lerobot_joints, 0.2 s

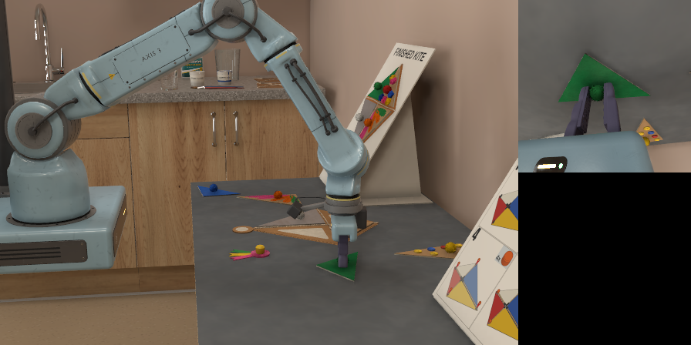R joints 7 55 -6 93 -1 37 -17, 608 -109 778, 0 -1 -100, 18 98 -1, 19. Torso joints 515. Camera 329 -1314 1234, 10 97 -23, 99 -11 -1
{"j1.pos": 7.1, "j2.pos": 55.5, "j3.pos": -6.2, "j4.pos": 93.0, "j5.pos": -0.6, "j6.pos": 37.0, "j7.pos": -17.3, "grip.pos": 27, "t1.pos": 514.7}

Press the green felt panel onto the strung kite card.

{"j1.pos": 7.0, "j2.pos": 55.4, "j3.pos": -6.3, "j4.pos": 93.0, "j5.pos": -0.6, "j6.pos": 37.0, "j7.pos": -17.3, "grip.pos": 0, "t1.pos": 514.7}
